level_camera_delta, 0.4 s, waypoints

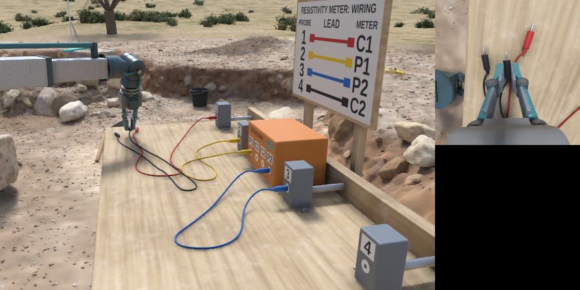R -312 369 1394, -15 94 31, 90 0 44, 12. Base. Camera 411, 0 30 95, 100 0 0

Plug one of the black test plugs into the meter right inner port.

R558462430500537500488 B499500500
